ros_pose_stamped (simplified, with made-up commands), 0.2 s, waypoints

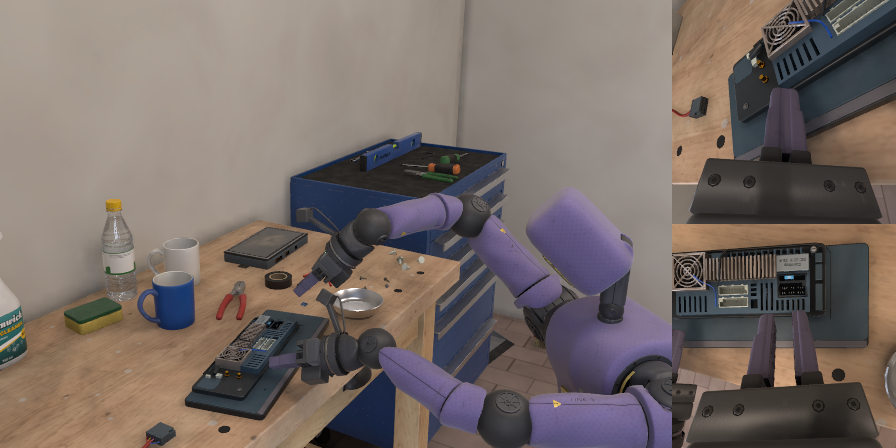R 518 -299 998, 64 -29 -71, -44 -90 -3, 13. L 588 -165 926, 80 -51 -32, -57 -47 -67, 0. Camera 747 848 1518, -23 -92 -32, -97 24 1
right_pose: {position: {x: 0.5183, y: -0.2988, z: 0.9976}, orientation: {x: 0.898, y: -0.216, z: 0.376, w: 0.073}}
right_gripper: {position: 0.0130}
left_pose: {position: {x: 0.5883, y: -0.1648, z: 0.9258}, orientation: {x: -0.634, y: 0.510, z: -0.578, w: 0.063}}
left_gripper: {position: 0.0000}

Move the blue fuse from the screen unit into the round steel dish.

right_pose: {position: {x: 0.5370, y: -0.3067, z: 0.9646}, orientation: {x: 0.899, y: -0.243, z: 0.352, w: 0.092}}
left_pose: {position: {x: 0.5884, y: -0.1652, z: 0.9259}, orientation: {x: -0.633, y: 0.510, z: -0.578, w: 0.062}}
left_gripper: {position: 0.0004}
